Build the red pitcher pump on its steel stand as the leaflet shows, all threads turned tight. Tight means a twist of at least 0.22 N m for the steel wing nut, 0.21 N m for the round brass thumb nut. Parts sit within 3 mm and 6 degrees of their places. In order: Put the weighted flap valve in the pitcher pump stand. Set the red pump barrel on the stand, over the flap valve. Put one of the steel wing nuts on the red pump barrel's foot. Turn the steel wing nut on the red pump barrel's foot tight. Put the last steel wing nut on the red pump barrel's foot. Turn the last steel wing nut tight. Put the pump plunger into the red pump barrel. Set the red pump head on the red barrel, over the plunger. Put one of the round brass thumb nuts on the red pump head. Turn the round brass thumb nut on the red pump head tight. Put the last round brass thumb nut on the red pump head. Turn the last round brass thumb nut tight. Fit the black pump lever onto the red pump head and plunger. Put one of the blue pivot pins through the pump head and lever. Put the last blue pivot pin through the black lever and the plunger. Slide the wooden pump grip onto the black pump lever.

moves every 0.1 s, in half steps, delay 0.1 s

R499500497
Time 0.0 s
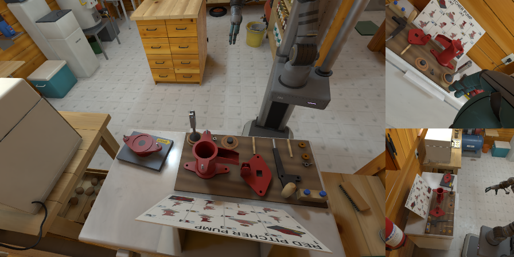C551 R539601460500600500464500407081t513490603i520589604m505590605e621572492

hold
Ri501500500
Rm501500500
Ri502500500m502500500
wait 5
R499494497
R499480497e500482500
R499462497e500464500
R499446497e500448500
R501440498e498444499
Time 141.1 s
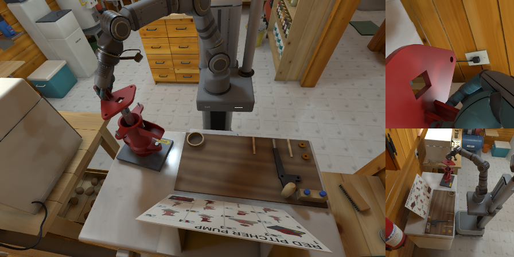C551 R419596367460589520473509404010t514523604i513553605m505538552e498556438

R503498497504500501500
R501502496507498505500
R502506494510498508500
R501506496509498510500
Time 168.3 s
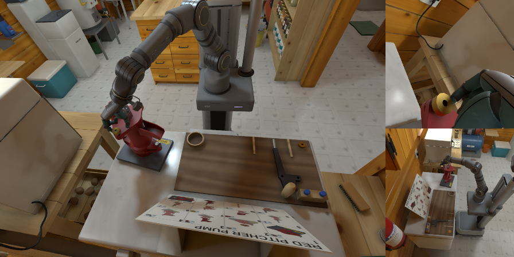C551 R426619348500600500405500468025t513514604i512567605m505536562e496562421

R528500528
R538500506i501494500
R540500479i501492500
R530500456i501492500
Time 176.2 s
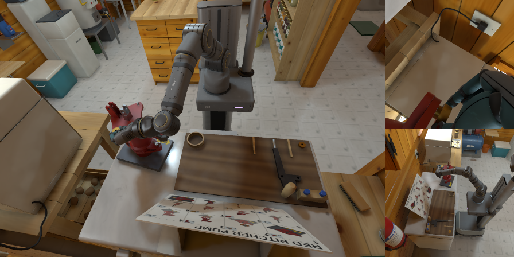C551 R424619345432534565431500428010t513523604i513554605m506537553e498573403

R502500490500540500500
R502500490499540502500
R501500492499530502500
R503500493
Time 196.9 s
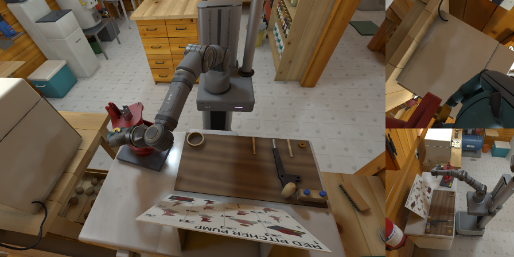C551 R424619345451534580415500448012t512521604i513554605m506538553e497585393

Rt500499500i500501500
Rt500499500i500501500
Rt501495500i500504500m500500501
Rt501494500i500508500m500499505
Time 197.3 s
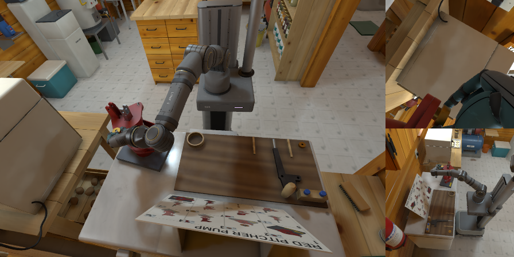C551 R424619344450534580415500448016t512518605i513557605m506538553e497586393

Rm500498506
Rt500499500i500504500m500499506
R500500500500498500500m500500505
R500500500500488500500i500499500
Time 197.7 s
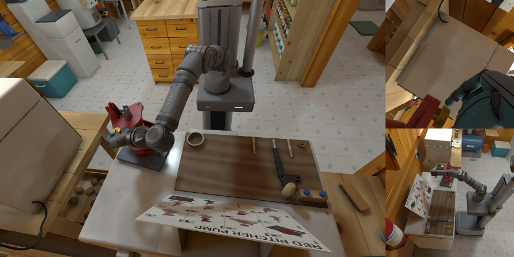C551 R424619344450534580415500447024t513514605i513564605m506536559e497586393

R501498503500472500500
R504496506500448500500m500500501
R507496509500428500500
R508498512500410500500
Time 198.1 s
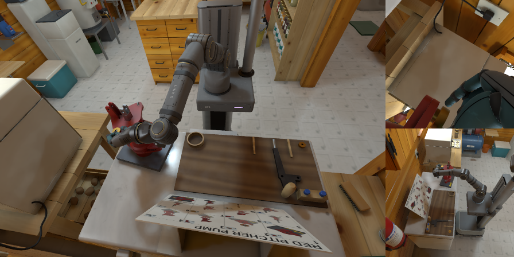C551 R424619344436533570426499433023t513515605i513563605m506536562e499578397

R508500514501402498500
R509504516501402498500
R509508516501410496500
R508510514503426497500
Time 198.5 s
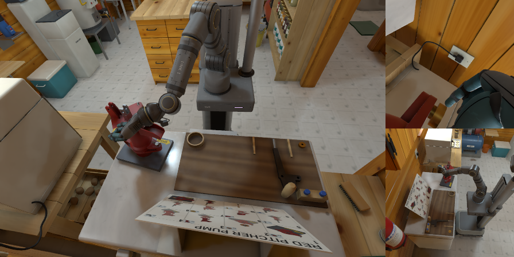C551 R424618344409532526472498404023t513515605i513563605m506536562e505562415

R505510510504446495500
R502506505503468497500
hold
hold
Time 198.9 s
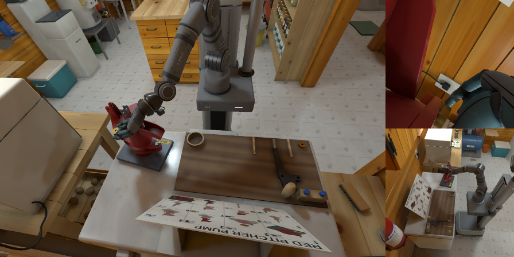C551 R425619345406534499501500400023t513515605i513563605m506536562e505557425

hold
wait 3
Rt500505500i500494500
hold
Rt500505500i500494500
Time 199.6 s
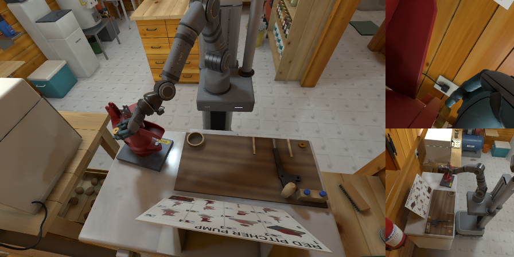C551 R425619345406534498502500400021t513515605i513562606m506536562e505557426

Rt500505500i500494500
Rt500504500i500494500
Rt499500500i500498500
Rt501513497i502487496m500500499
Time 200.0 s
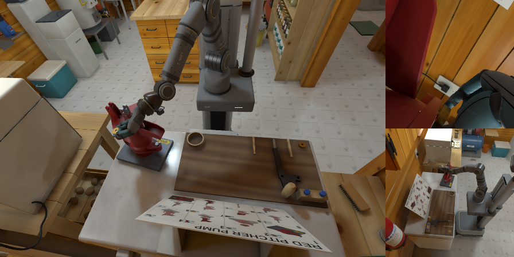C551 R425619345406534498502500400013t513520605i513556606m506536562e505557426

Rt502525491i504475489m500500498
Rt504534485i506468483m500500497
hold
R501500498500510500500t503533485i503468483m500500497
R500500496500528500500i505468483
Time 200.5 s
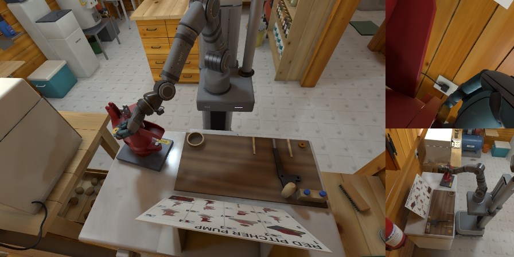C551 R425619345406534498502500400010t513522604i514554605m506536559e505557426

R498498493500546500500t504533485m500500497e500516461
R497500490500556500500
R497500490500560500500
R497500490500562500500m500500498
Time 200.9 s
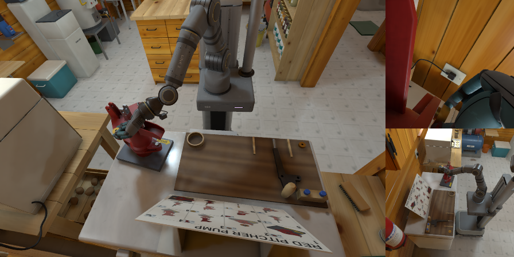C551 R425619345407534517482499402011t513522604i514554605m506536556e505559421

R498500493500552500500
hold
Rm500501498
R501500498500504500500
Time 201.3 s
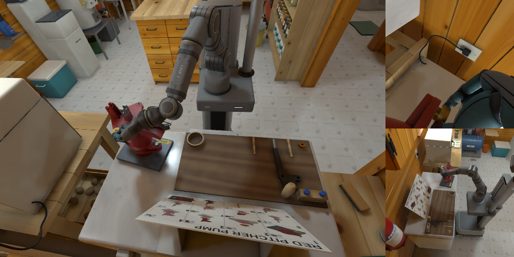C551 R425619345416534543454499411011t513522604i513554605m506536554e504564412

hold
hold
R499498497500520500500
R496498494500540500500
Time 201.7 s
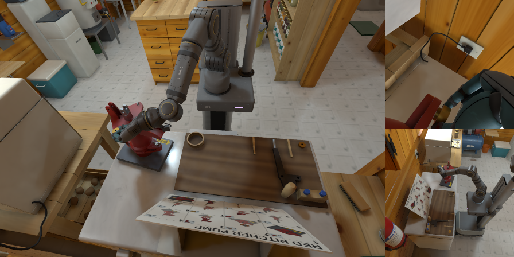C551 R425619345417534544453500412011t512522604i513554605m506537553e504565411

R495498492500556500500
R495498492500560500500
R494500493500560500500
R496500494500558500500
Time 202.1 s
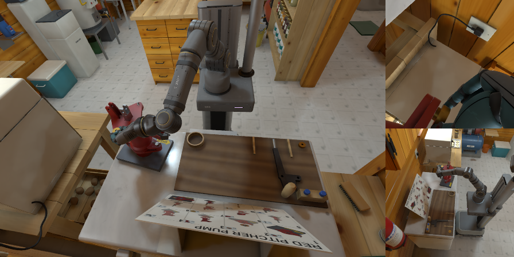C551 R424619344431534564432499427011t513521605i513553605m506537553e501573402

R498500495500542500500
hold
hold
Rt507534484i506470484
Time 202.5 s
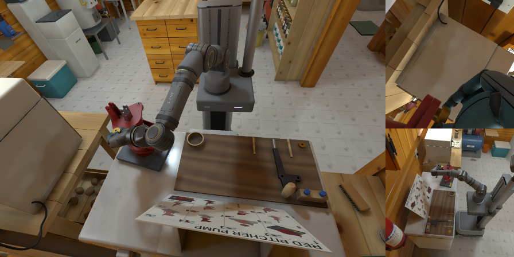C551 R424619344450534579415500447011t512521605i513553605m506537553e498585393

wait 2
Rt503519494i503483494
Rt499500500i501500500
Rt500499500i500501500
Rt500499500i500501500
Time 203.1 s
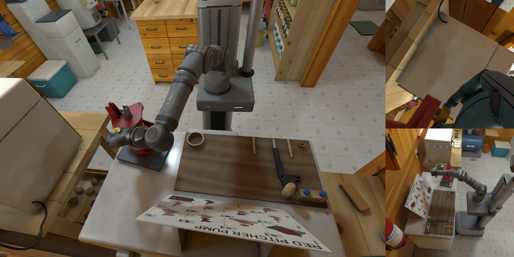C551 R424619344450534580415500447013t512520605i513554605m506537553e498586393

Rt500499500i500501500
Rt500498500i500502500
Rt501493499i500508499m500499504
Rt501495500i500508500m500499506
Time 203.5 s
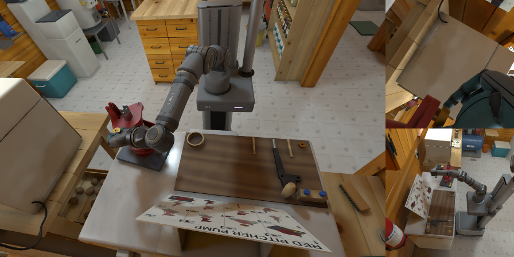C551 R424619344451534580415500448017t512518605i513558605m506537553e498586393

Rt501497500i500505500m500499506
Rt501500500m500500505
R499498502500494500500t500501500m500500504
R501498503500480500500t500501500
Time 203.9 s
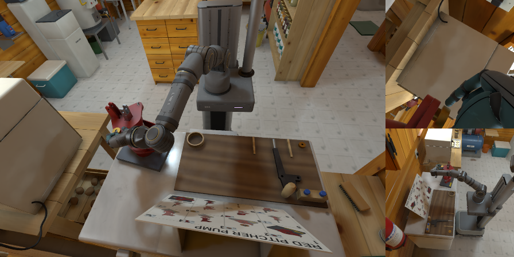C551 R424619344451534580415500448023t513514605i513564605m506536560e498586393

R502498505500460500500
R506498507500436500500
R507498509500418500500
R508500512500406500500e527396615
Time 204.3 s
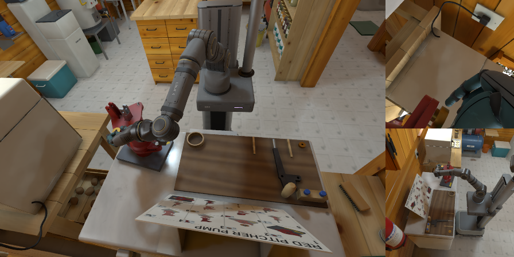C551 R424619344432533565430499428023t513515605i513564605m506536562e501576399

R510502514501402498500
R509504516501404498500
R510508514503416497500
R506510513503436497500
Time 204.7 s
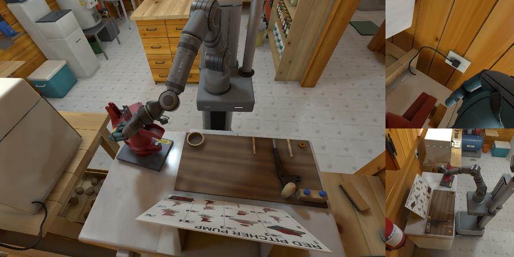C551 R424618344408533520478498402023t513515605i513564605m506536562e505561417

R503508510505458498500
hold
R500502500503490499500
hold
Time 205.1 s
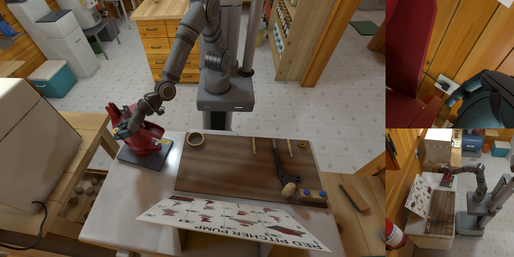C551 R425619345406534499502500400023t513515605i513564605m506536562e505557425

hold
hold
Rt500503500i500497500
Rt500505500i500495500
Rt500505500
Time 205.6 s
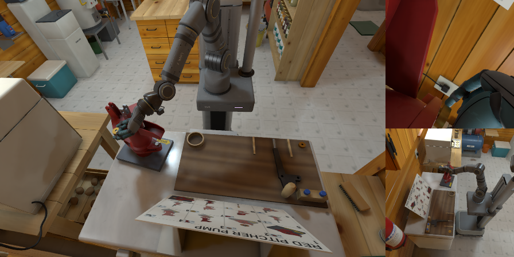C551 R425619345406534498503500400021t513516605i513562605m506536562e505557426

Rt500505500i500495500
Rt500505500i500495500
Rt500505500i500495500
Rt500499500i500495500
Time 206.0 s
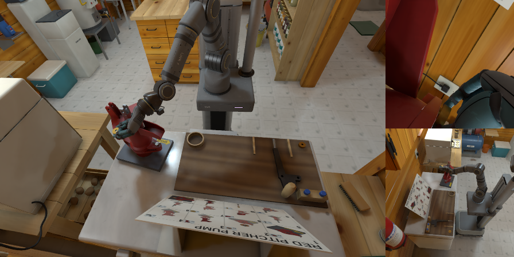C551 R425619345406534498502500400013t513520605i513557605m506536562e505557426

Rt501507498i501493498
Rt502521493i503481493m500500498
Rt503533486i505472486m500500497
R501500498498502499500t504534485i506470485
R500498496498518499500t504534485i506469484m500500497
R498498493499538502500m500500497
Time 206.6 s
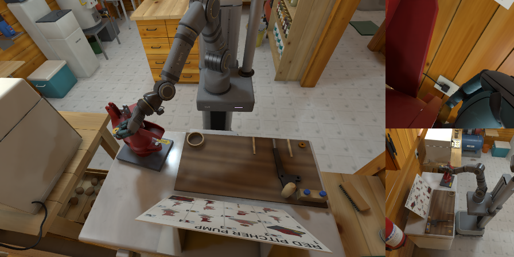C551 R425619345406534498502500400010t513523604i513554605m506536559e505557426

R499498491500552500500
R499500491500556500500m500500497
R500500496501542498500t504535484i506471486
R501500498
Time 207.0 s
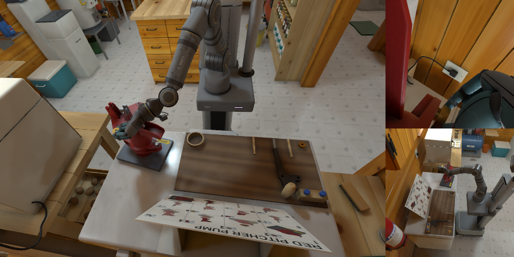C551 R424619345408534520479499402011t512521605i513553604m506536556e506560419

R502500501502510501500i506472486m500501498
hold
hold
hold
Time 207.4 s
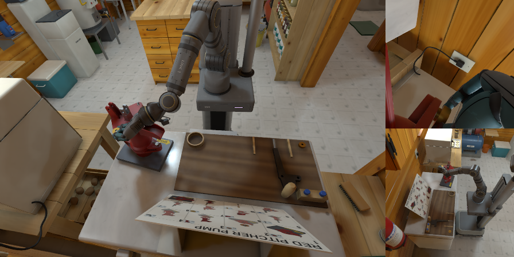C551 R425619345410534529469500405011t512521605i513553604m506537554e506561416

R499498497500522500500
R498498495500542500500t506536483m500501499
R497498492500556500500
R498498493500558500500
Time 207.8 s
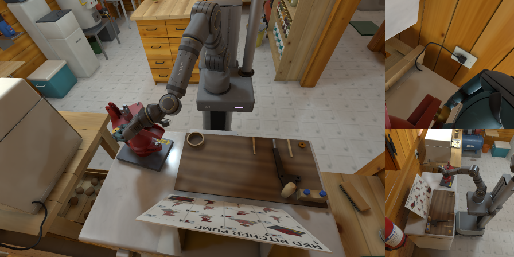C551 R424619345413534537461500408012t512521605i513553604m506538553e505563413

R500498496500542500500
hold
R502498501500510500500
hold
